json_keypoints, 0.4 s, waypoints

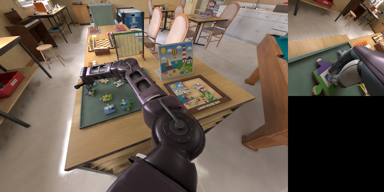R 664 -303 30, 0 0 -100, 97 -23 0, 4, tips 13 29 105, 20 44 105, 6 48 105, -9 34 53, -17 33 48. Base. Head -60 48. Camera 91 -71 510, 33 -58 -74, -87 -50 0
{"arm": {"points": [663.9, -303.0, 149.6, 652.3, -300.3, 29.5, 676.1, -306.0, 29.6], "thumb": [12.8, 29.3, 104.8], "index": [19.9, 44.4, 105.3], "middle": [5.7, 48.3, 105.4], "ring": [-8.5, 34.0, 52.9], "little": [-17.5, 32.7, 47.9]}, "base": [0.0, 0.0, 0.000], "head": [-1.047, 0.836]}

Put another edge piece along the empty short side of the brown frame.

{"arm": {"points": [652.2, -310.7, 177.4, 642.6, -308.2, 57.4, 661.9, -313.4, 57.4], "thumb": [13.0, 35.0, 103.2], "index": [19.3, 42.1, 104.4], "middle": [5.5, 46.2, 104.4], "ring": [-8.5, 35.0, 50.9], "little": [-17.5, 33.7, 46.9]}}
